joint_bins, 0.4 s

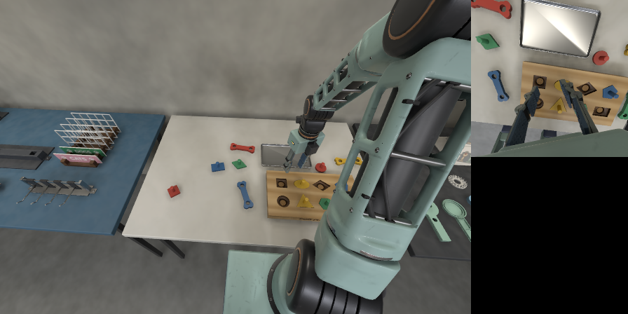R joints 17 29 11 119 -10 32 -24, 445 -59 138, 1 0 -100, 41 -91 0, 52. Torso joints 361. Base. Camera -5 141 751, 61 4 -79, 7 -100 0

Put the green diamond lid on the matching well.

73 141 114 106 137 135 212 96 128 128 128 128
